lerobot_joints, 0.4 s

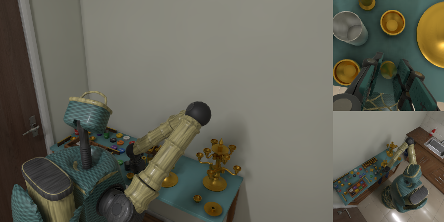R joints 132 9 57 138 -94 -51 118, 450 78 47, 28 4 -96, 11 -99 -1, 29. Torso joints 518. Camera -463 -869 1174, 68 57 -46, 66 -75 4
{"j1.pos": 131.9, "j2.pos": 8.9, "j3.pos": 57.3, "j4.pos": 138.0, "j5.pos": -94.3, "j6.pos": -51.1, "j7.pos": 117.6, "grip.pos": 26, "t1.pos": 518.3}

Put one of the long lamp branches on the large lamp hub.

{"j1.pos": 132.6, "j2.pos": 9.3, "j3.pos": 57.8, "j4.pos": 138.3, "j5.pos": -93.2, "j6.pos": -51.2, "j7.pos": 116.9, "grip.pos": 32, "t1.pos": 518.4}
